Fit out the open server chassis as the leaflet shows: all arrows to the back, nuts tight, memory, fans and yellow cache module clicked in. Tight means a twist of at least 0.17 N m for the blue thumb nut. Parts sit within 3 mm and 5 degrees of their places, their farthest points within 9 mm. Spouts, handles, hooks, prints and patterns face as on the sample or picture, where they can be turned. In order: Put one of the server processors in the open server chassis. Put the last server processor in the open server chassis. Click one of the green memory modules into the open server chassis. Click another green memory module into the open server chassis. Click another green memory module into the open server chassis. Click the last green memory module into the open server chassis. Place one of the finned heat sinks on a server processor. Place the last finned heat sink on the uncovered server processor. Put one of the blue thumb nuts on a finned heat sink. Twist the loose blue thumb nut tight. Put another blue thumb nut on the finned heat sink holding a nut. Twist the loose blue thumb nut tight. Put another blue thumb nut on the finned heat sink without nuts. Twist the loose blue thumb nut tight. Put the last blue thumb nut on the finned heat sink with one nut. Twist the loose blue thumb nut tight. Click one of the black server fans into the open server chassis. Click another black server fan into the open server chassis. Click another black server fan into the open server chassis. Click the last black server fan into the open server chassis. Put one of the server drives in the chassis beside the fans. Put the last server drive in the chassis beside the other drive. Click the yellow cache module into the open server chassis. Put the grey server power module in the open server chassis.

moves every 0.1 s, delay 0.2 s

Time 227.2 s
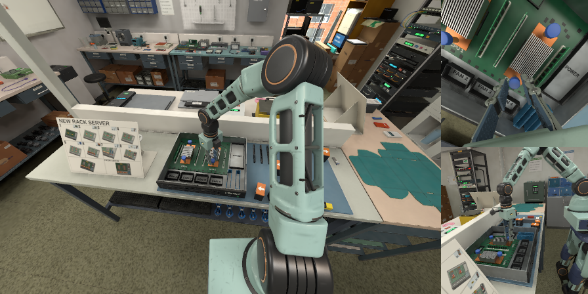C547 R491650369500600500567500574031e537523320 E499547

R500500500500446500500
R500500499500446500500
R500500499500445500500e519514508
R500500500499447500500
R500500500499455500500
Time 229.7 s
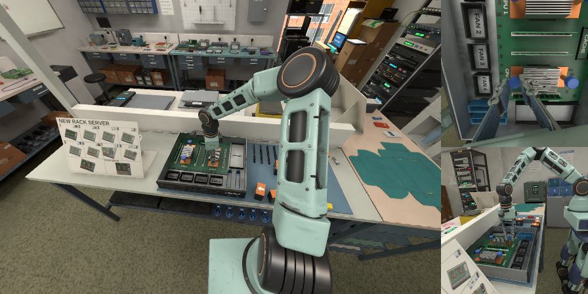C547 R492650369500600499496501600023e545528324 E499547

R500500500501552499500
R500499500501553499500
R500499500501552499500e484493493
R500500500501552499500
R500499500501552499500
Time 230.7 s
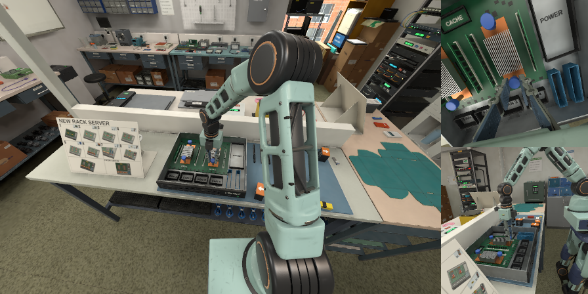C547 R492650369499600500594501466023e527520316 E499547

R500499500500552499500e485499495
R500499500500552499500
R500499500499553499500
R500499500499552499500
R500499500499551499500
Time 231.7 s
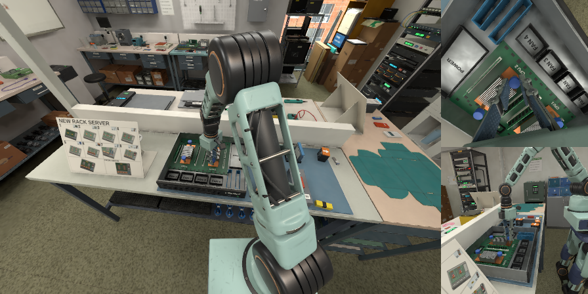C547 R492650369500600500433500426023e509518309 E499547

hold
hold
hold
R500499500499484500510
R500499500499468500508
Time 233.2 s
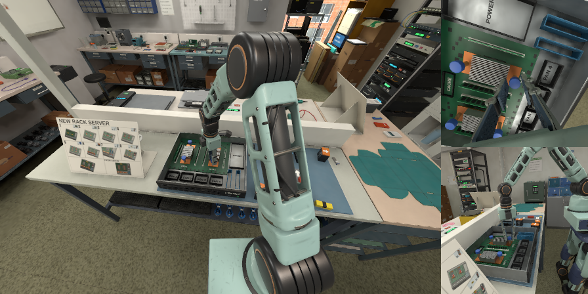C547 R492650369500600500550500413031e518518313 E499547

R500500500499448501500
R499500499499448500500
R500500500500449500500
R500501500500448500500
R500500500500448500500
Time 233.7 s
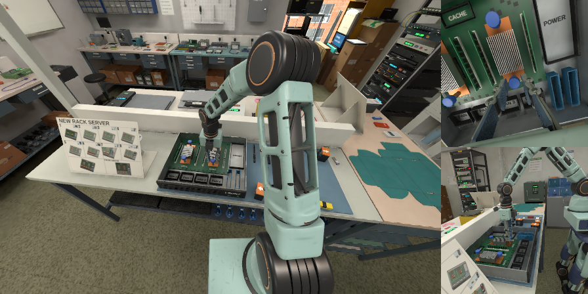C547 R492650369500600499600500493031e528520317 E499547

R500500500499448500500e520507508
R500500500499448500500
R500500501500448500500
R500500500500449500500
R500500499499448500500
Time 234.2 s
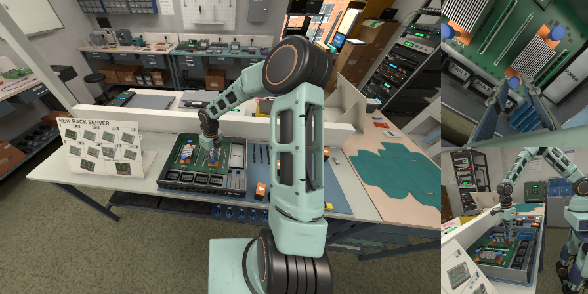C547 R492650369500600500561500579031e537523320 E499547

R500501500499448500500
R500501501500449500500e519512508
R500500500500448500500
R501500499500449500500
R500500500500456500500
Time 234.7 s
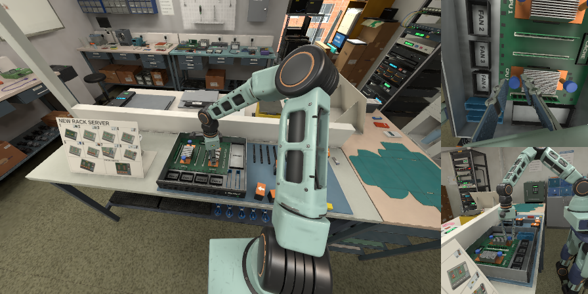C547 R492650369500600500469500595031e546528324 E499547

R500500500499467500500
R500500500499481500500
hold
hold
R500500500500500500481
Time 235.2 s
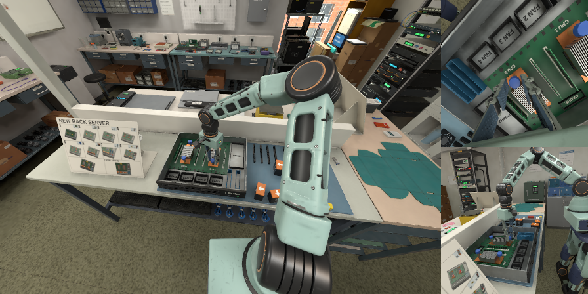C547 R492649369500600500415500553031e552533327 E499547

hold
hold
hold
hold
hold
R500500500
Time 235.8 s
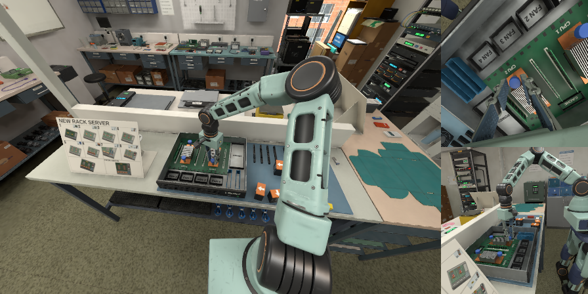C547 R492649369500600500415500552026e552533327 E499547

hold
R500500500500503500500
R500500500501516500500
R500500500501530500500
R500500500501541500500e490491495
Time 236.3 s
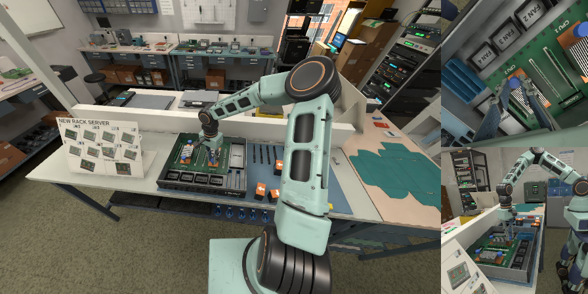C547 R492649369500600500417500556023e552533327 E499547

R500500500501549500500
R500500500501552500500
R500500500501552500500
R500500500501552500500
R500500500501552499500
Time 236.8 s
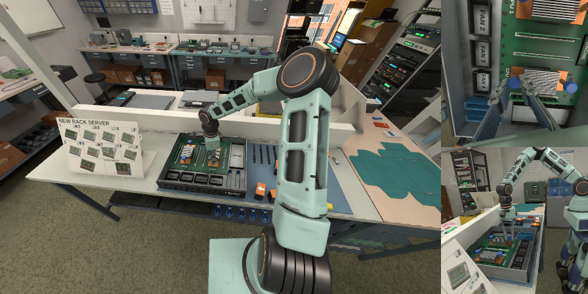C547 R492650369500600499487501599023e545528324 E499547

R500500500501552499500
R500500500501552499500
R500500500501552499500e484493493
R500500500501551499500
R500500500501552499500
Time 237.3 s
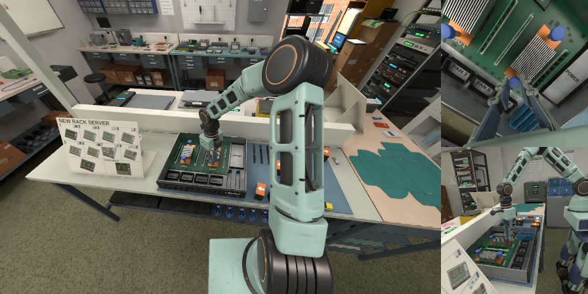C547 R492650369499600499575501566023e536523320 E499547

R500500500500552499500
R500500500500552499500
R500500500500552499500
R500500500500552499500
R500500500500552499500
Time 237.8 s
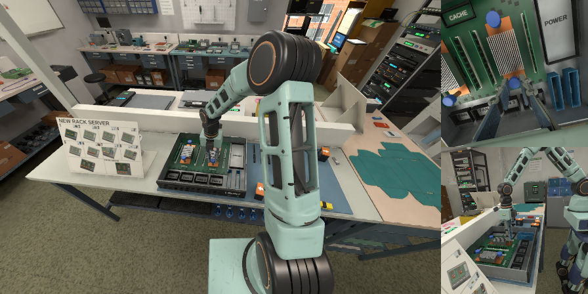C547 R492650369499600500597501474023e527520316 E499547

R500500500500551499500e485499495
R500500500500552499500
R500500500499552499500
R500500500499552499500
R500500500499552499500
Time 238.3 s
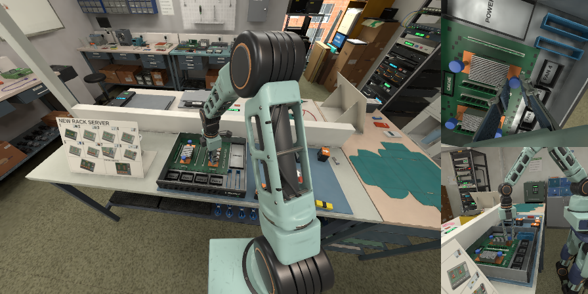C547 R492650369499600500533500405023e519518313 E499547

R500500500499552499500
R500500500499552500500
R500500500499551500500
R500500500499543500500e489501497
R500500500500534500500
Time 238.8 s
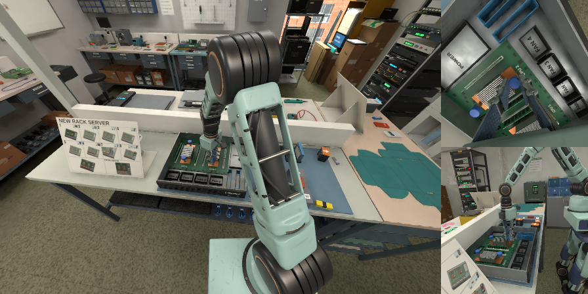C547 R492650369500600500440500420023e510518309 E499547

R500500500500519500500
hold
hold
R500500500499485500510
R500500500499469500508
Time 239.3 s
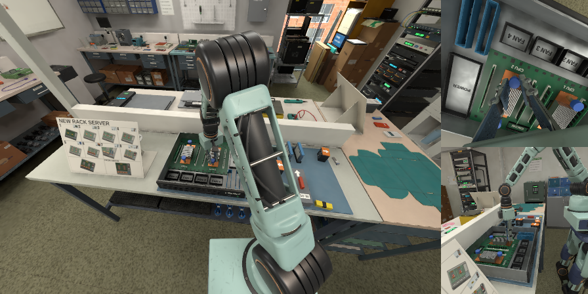C547 R492651369500600500413500451023e505519308 E499547

R500500500500457500500
R500500500500451500500
R500500500500448500500
R500500500499448500500
R500500500499448500500
